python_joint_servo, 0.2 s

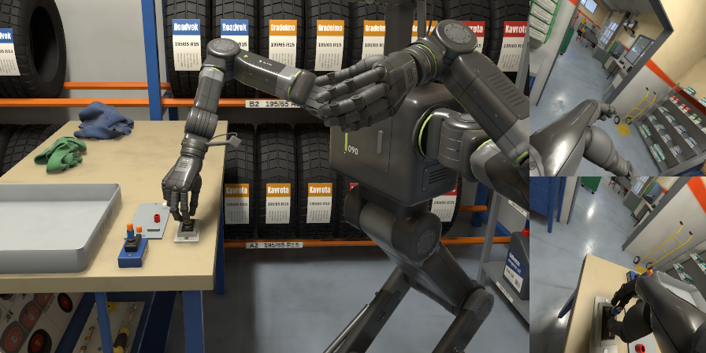R joints 122 56 -133 118 75 -34 33, 451 -194 56, 0 -1 -100, 81 59 -1, 21, tips 15 29 124, 24 65 125, 6 64 125, -10 40 66, -22 39 59. L joints 89 67 -32 135 -121 94 -45, 422 263 436, 77 -56 -29, -58 -81 4, 96, tips 15 12 123, 21 -106 124, 4 -106 125, -13 -107 122, -28 -104 102. Torso joints 285. Base. Camera 858 811 580, -49 -79 -37, -85 52 1
right.servo_j([2.126, 0.972, -2.318, 2.067, 1.313, -0.589, 0.582])
right.gripper.move(0.021)
right.move_thumb(0.015, 0.029, 0.124)
right.move_index(0.024, 0.065, 0.125)
right.move_middle(0.006, 0.064, 0.125)
right.move_ring(-0.010, 0.040, 0.066)
right.move_little(-0.022, 0.039, 0.059)
left.servo_j([1.557, 1.177, -0.563, 2.359, -2.107, 1.645, -0.780])
left.gripper.move(0.096)
left.move_thumb(0.015, 0.012, 0.123)
left.move_index(0.021, -0.106, 0.124)
left.move_middle(0.004, -0.106, 0.125)
left.move_ring(-0.013, -0.107, 0.122)
left.move_little(-0.028, -0.104, 0.102)
torso.move(0.285)
base.move(0.000, 0.000, 0.000)

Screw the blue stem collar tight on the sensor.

right.servo_j([2.056, 1.002, -2.230, 1.968, 1.710, -0.580, -0.040])
right.gripper.move(0.022)
right.move_little(-0.021, 0.040, 0.060)
left.servo_j([1.566, 1.172, -0.563, 2.355, -2.105, 1.652, -0.783])
torso.move(0.283)
